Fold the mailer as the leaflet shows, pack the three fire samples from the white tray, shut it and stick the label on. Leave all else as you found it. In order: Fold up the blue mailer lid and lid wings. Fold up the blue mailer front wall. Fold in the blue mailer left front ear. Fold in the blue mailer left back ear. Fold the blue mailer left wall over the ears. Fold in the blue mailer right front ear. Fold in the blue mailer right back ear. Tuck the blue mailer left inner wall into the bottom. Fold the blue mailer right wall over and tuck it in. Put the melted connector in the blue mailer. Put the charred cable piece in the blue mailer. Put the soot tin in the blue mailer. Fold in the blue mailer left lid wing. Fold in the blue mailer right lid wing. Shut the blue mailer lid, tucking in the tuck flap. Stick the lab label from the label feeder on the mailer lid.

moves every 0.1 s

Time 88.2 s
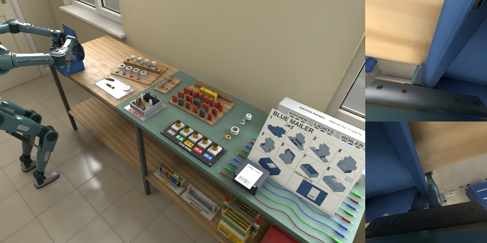C543 R293741642473589464571493429011e314686588 L252749683473593474571500429009e194682698

R500514501503499504500
R499516501503500504500
R499516500501500503500
R499516500500499502507
R500515500
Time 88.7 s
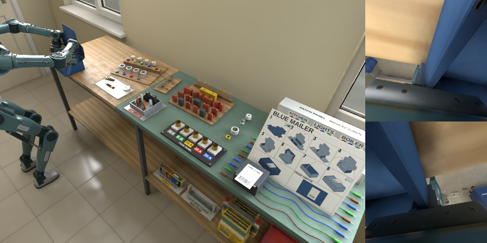C543 R293747642469590469571500429010e314690586 L252749683473593474571500429009e194682698

R500516500
R499518500
R499521499
R498521498
hold
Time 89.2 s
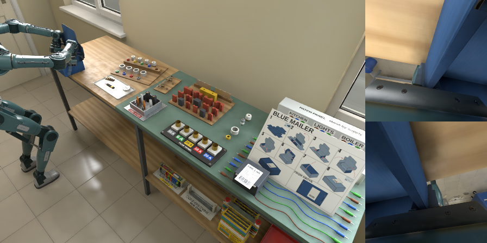C543 R293749643473592473571500430010e314690584 L252749683473593474571500429009e194683697

R497519497
hold
hold
hold
R497514497 L496505498493500507507
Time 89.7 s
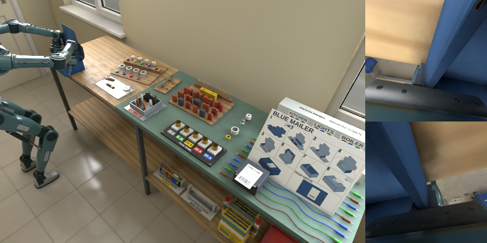C543 R293749643473593473571500430010e314690584 L252749683473593474571500429009e194683697

R498509498494500506500 L497504499494499506500
R499505499 L498503501495499505507
R499500499 L499502502
R499498499496499504500 L499500502497499503500
R499497499498499502500 L498499502499499501500
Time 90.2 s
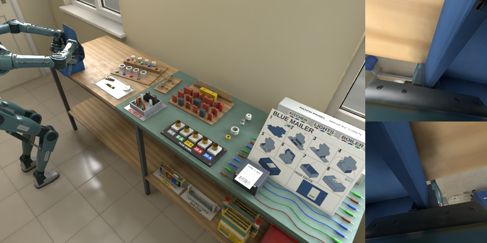C543 R293748643472591471571500429010e314690585 L252748683471591471570500429010e195682697

R499495499500499501500 L498497501500499500500
R500493499501499499500 L499495501501499499500
R501495499 L500495501
R501498499
hold
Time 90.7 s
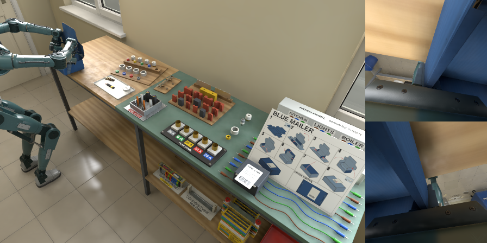C543 R293745643472592472571500430010e315689584 L252746683471592472571500429009e194681698

hold
B502497500
B509491500
B518483500
B525476500
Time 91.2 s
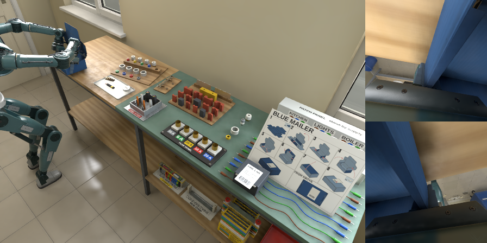C543 R300745644472592472571500430010e320689585 L259746684472592472571500429009e199681698

L501501501 B529472500
B530472501
B526475501
B519481500
B510490500
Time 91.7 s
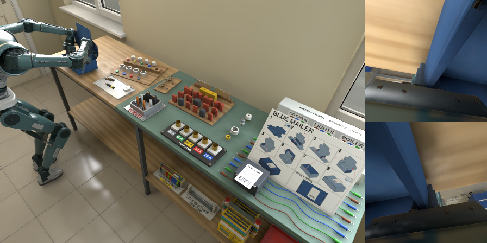C543 R319746645472592472571500430010e339689586 L277746685471591471571500429009e218681700

hold
hold
hold
hold
hold
hold
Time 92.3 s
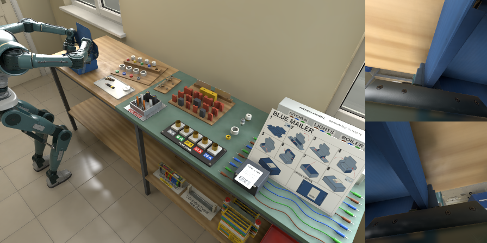C543 R318745645472592472571500430010e340689586 L277746685472592471571500430009e219681700

R500502500499500500490 L500502500500500500490
R500504500499500501500 L500504500499499501500
R500505500498499501500 L500505500
R500505500498499501516 L500505500499499500517
hold
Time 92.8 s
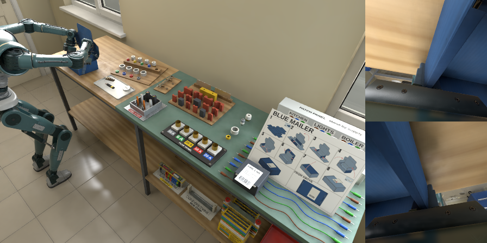C543 R318747645471591470571500430010e339690587 L277748685471591470571500430013e219682699

hold
hold
hold
hold
R500498500501500500500 L501498500500500500500
R501481502505500495500 L502481502505500496500
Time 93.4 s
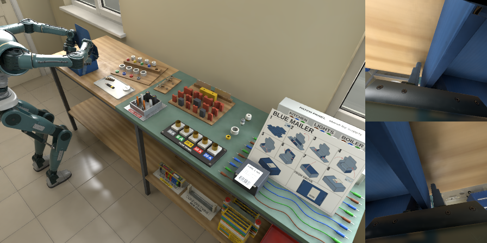C543 R318747645471591470572500430026e339690587 L277748685472591470572500430026e219683699

R503461503510500490500 L503462503510500490500
R503453503513500487500 L503454503512500487500
R505458501513502487500 L502459504512499487500
R511469497511507489500e506489490 L499467508507494488500e475480509
R518478491508512491500e509486477 L495473513501490489500
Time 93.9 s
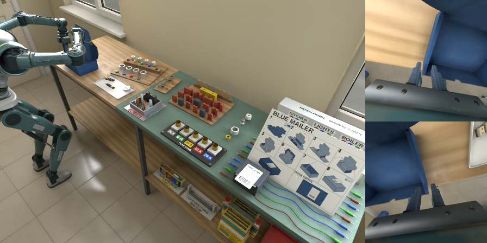C543 R321727646491599491568499427026e345680579 L278728688493599488574497433026e208671705

R522488485505516494500e509487473 L493481516495487490500
R524495483502518496500e507491475 L492488517492486491503
R525499483501519498500 L492493517490486493500
R526499483501519498500 L492493517490486493500
R526499483501519498500 L491493517490486493500
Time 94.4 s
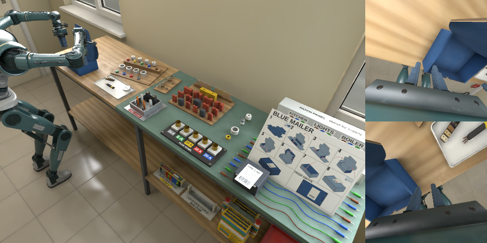C543 R334723637497600498541499409026e348676565 L274721697512596476586477455029e192671707

R526499484501518498503 L491493517490486493500
R526500486501518498500 L491494517490486493500
R528501488500519498503 L492494517491486493500
R530502491500519499500 L491493517491486493500
R531502494500519499504 L492494516491487493500
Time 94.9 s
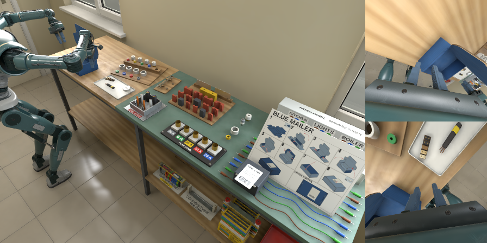C543 R349723630500600500508500400031e349677556 L269717706532588465590460484029e178674707

R531502496500519500500 L495496510494492496500
R532503497500519500504
R532503497500519500500
R532503497500519499503
R532502497500519499500e500498503
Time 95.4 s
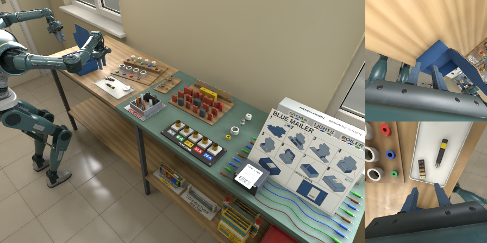C543 R366725628500600500472500404042e349677556 L268716708538585463590457493029e175675707

R530503497500518500500e500496504
R519502499500511500500
hold
hold
hold
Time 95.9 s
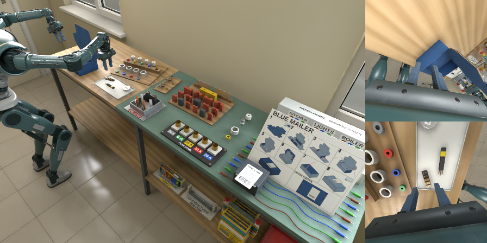C543 R374726627500600500456500410042e349676557 L268716708538585463590457492029e175675707

hold
hold
R499499499 L498500499
R498498499
hold
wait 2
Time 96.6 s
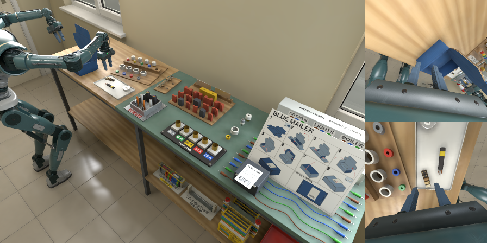C543 R373725627500600500456500410042e349676557 L267716708538585463590457492029e175675707

R497522501500498500500
R493542501500496500500
R493546501500496500500
R495537501501497500500
R497530501
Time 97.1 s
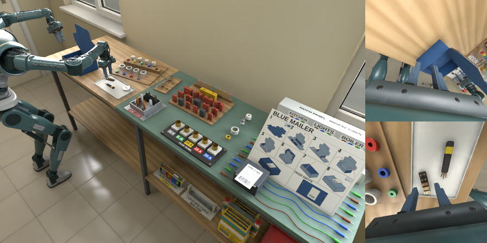C543 R371742628500600500461500408042e349683556 L267716708538585463590457492029e175675707

R499523500
R500513500
hold
hold
R500500500500500500496
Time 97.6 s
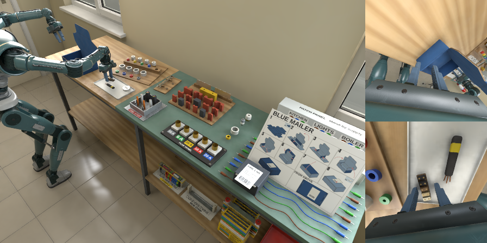C543 R371748628500600500462500408042e348685557 L267716708538585463590457492029e175675707

hold
R500500500500500500496
R500500500500500500496
R500500500500500500496
R500500500500500500496
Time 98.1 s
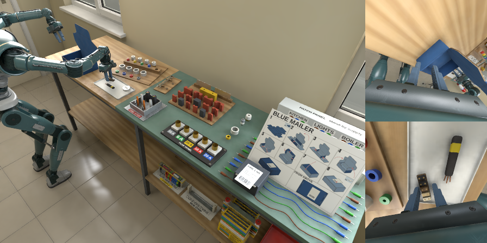C543 R371748628500600500462500408032e348685557 L267716708538585463590457492029e175675707

R500500500500500500496
R500500500500500500496
R500500500500500500496
R500500500500500500496
R500500500500500500496
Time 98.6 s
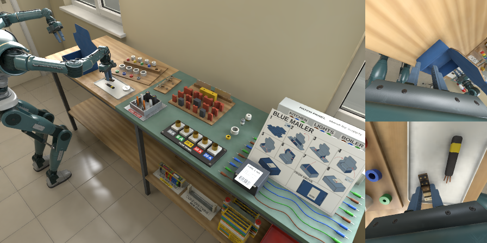C543 R371748628500600500462500408022e348685557 L267716708538585463590457492029e175675707

R500500500500500500496
hold
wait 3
R496483497500496500500
R491466494500492500500
R486456490500488500496e503479485
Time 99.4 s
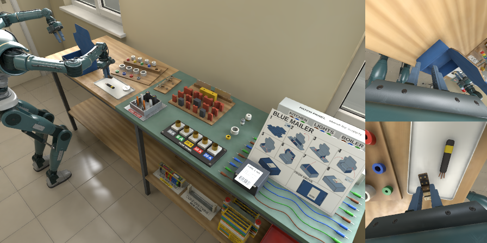C543 R368739626500600500469500405020e349683554 L267716708538585463590457492029e175675707

R481455488499485500500
R477458491499483500500
R473465499500481500500
R468478512500481501500
R463490522499481501500
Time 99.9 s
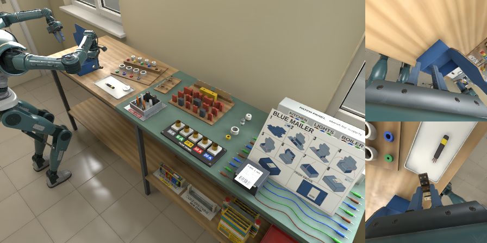C543 R354722626500600500501500400020e349675551 L267716708538585463590457492029e175675707

R461497529499481500500
R460499531500481500500
R460500532501481500500
R460500532500482500500e495498535
R460500534500483500500e492498540
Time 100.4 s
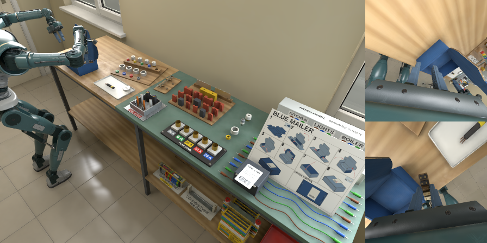C543 R332721643500600499535499406020e348676569 L267716708538585463590457492029e175675707

R461500535500484501500e489499542
R462500537500486501500e486500542
R464500538501488500500e483497543
R464500539501488500500
R464500539501489500500
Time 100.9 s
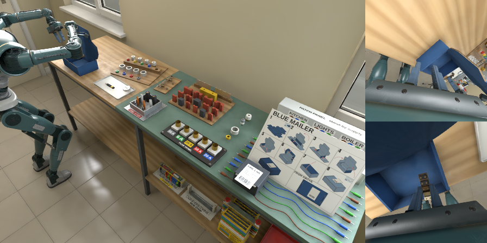C543 R312721663500600499557500418020e339675592 L267716708538585463590457492029e175676707

R464499540501489500500
R464501539500489500500
R466509537500490500500
R471519532501491500500
R482534520501494500500
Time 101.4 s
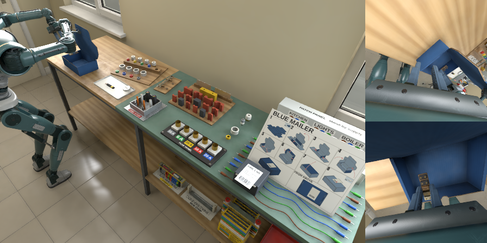C543 R295727682500600500571500430020e323676612 L267716708538585463590457492029e175675707

R493544508e491519505
R499544502e496520500
R500537500e498517498
R500529499
R501521500
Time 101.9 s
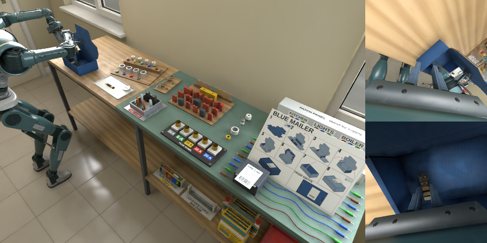C543 R294747683500600500572500430020e320686613 L267716708538585463590457492029e175675707

R500512500
hold
hold
hold
R500500500500500500518
hold
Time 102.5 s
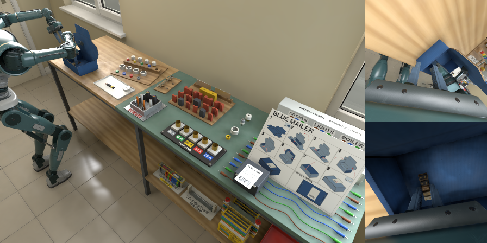C543 R294748683500600500572500431026e319687613 L267716708538585463590457492029e175675707

hold
hold
hold
hold
R501488500
R501467500
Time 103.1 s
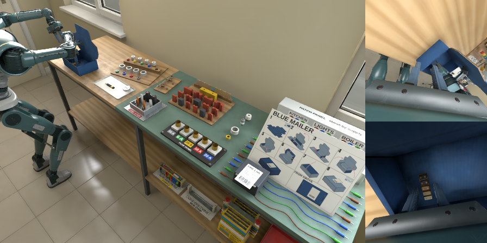C543 R294747683500600500572500430038e319687613 L267716708538585463590457492029e175675707

R501450499
R502446497e506471500
R509454489500504500500
R521469477500509500500
R531483467499513500500
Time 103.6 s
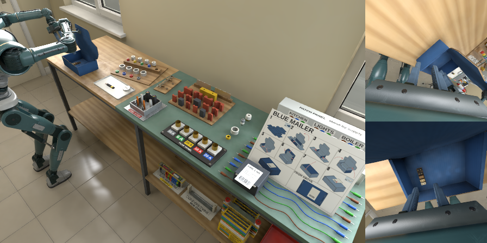C543 R299723678500600501567500426038e326675609 L267716708538585463590457492029e175675707

R536494462499515500500
R537499460500515500500
R537501459500515500500e528499457
R537500460499515500500
R537500461499516500500
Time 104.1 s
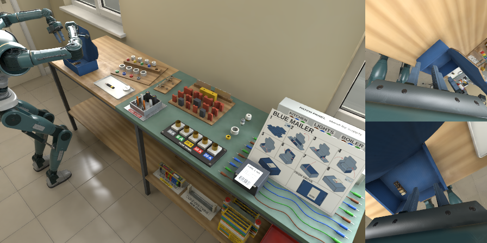C543 R318721657500600500545500410038e342675587 L267716708538585463590457492029e175676707

R537501462500517500500
R537502463500517500500
R537502466499518500500
R535502470499519500500
R534503472500519500500
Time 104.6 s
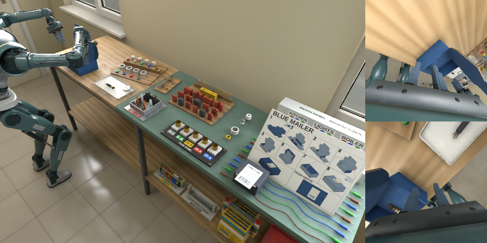C543 R338722639500600500513500401038e348677565 L267716708538585463590457492029e175676707

R534503473500519500500e503497468
R534502473500519500500
R534502474500519500500
R534503474499519500500
R534503474499519500500
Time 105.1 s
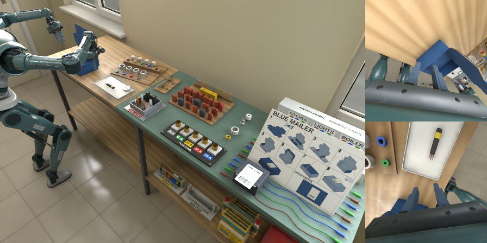C543 R356723624500600500478500403038e349676550 L267716708538585463590457492029e175675707

R534503473500519500503
R534503473500519500500
R534502473500519499500
R534502474500519499500
R526502479500515500500
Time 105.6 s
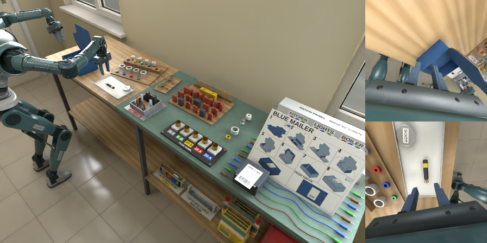C543 R374725610500600500445500417041e348676540 L267716708538585463590457492029e175675707

R513502490500507500500
hold
hold
hold
hold
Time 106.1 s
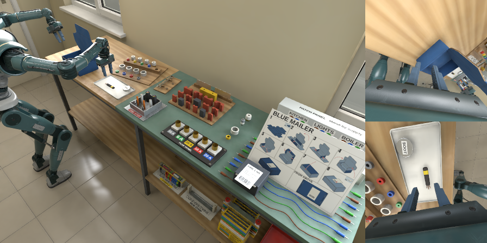C543 R378725607500600500440500420041e348676539 L267716708538585463590457492029e175675707

R497521500500503500500e499503497
R495541499500505500497e499509498
R495546498500504500500e499511499
R497538499500503500500
R498529500
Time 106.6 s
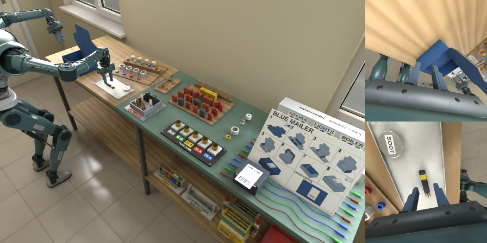C543 R376742607500600500435500424038e347680538 L267716708538585463590457492029e175675707

R499523500
R500513500
hold
hold
R500499499500500500496
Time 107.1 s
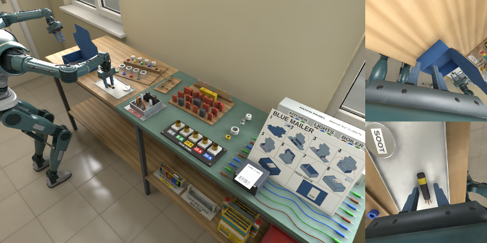C543 R376748607500600500435500424038e347683539 L267716708538585463590457492029e175675707

hold
R500500500500500500496
hold
R500500500500500500496
R500500500
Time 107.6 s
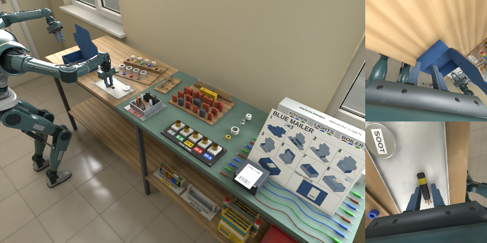C543 R376748606500600500435500424026e347682538 L267716708538585463590457492029e175675707

R500500500500500500496
hold
R500500500500500500496
hold
R500500500500500500496
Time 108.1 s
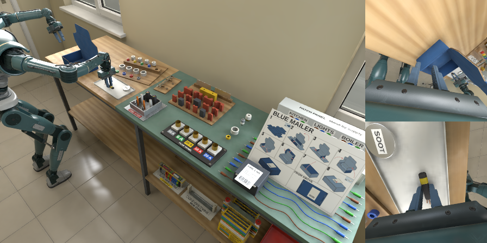C543 R376748606500600500435500424018e347682538 L267716708538585463590457492029e175675707

hold
hold
hold
R499482501500495500500
R498464502500489500500
R497456503500484500500
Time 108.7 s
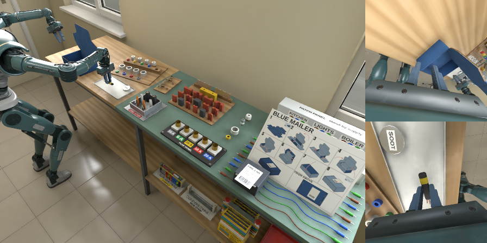C543 R375739607500600500443500418018e347680538 L267716708538585463590457492029e175675707

R495458503500482500500
R492461507500481500500
R486466512500480500500
R476478520499480500500e503492513
R467489528500481500500e504494521
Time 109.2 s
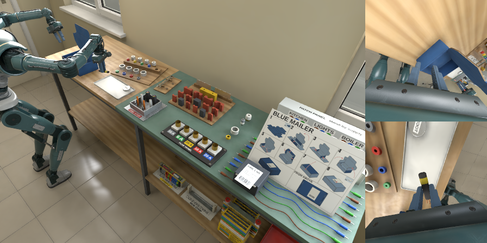C543 R367722614501600500476500403018e348675541 L267716708538585463590457492029e175675707

R460496533500482501500
R458499535500482501500
R457500535500482500500
R457500536500482500500
R457500536500482500500
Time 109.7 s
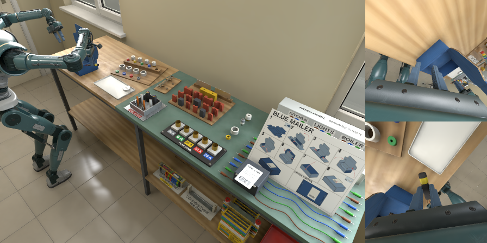C543 R344721633500600500510499400018e349676557 L267716708538585463590457492029e175675707

R458500536500482500500e496498540
R459500536500481500500
R459500537501481501500
R460500539501481501500
R462500541500481500500
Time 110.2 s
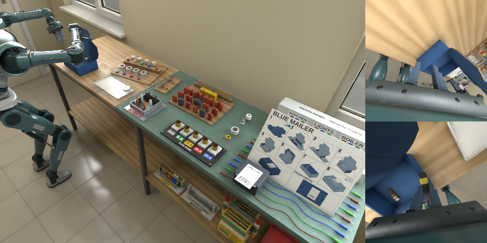C543 R322721653500600500543500410018e345676580 L267716708538585463590457492029e175675707

R463500542500481500500
R463501541501481500500e477496544
R465506540501482500500
R468514537501484500500
R478531524500489500500
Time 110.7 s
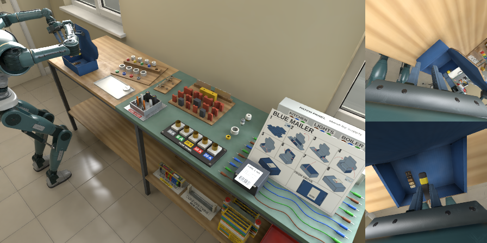C543 R304726674500600500570500428018e332676603 L267716708538585463590457492029e175675707

R490545511500494500500
R498546503
R500539500
R500530500e499511497
R500523500
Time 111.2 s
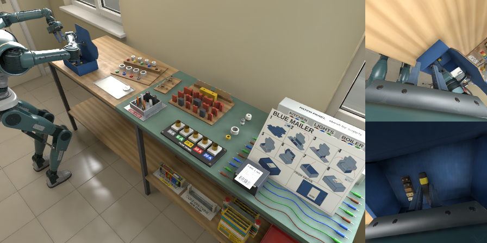C543 R303746675500600499572499431018e328686605 L267716708538585463590457492029e175675707

R500512500
hold
R500500500
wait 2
R500500500500500500516
hold
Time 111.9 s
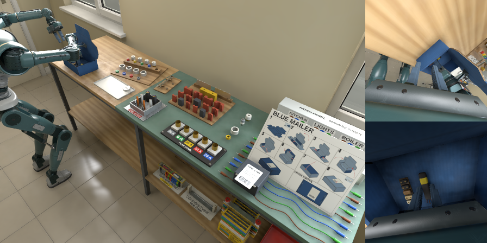C543 R303749675500600499572499431025e328687605 L267716708538585463590457492029e175675707

hold
hold
R500487500
R500465500
R501449499
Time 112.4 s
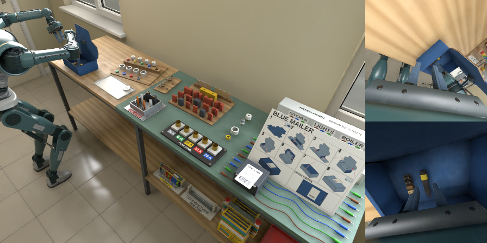C543 R302739675500600500572500431034e328684605 L267716708538585463590457492029e175675707

R503445497
R511454488
R523470475e521484475
R532485464e527491463
R536494459
